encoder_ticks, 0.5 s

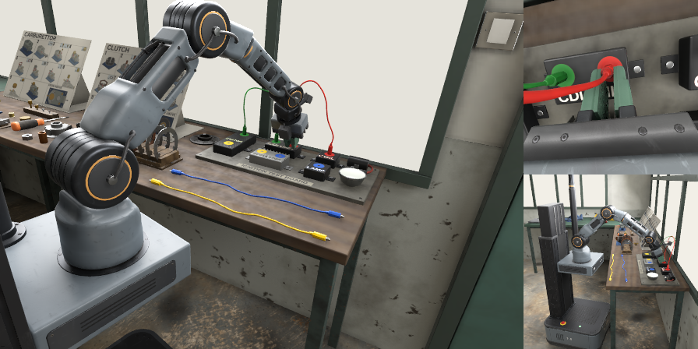R joints 2 40 84 16 29 -27, 677 3 61, 48 11 -87, 22 -98 -1, 11. Torso joints 379. Base. Camera -188 -544 425, 72 54 -43, 63 -78 7
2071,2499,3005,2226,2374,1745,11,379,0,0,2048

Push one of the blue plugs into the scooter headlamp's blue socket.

2071,2496,3005,2228,2375,1744,26,380,0,0,2048
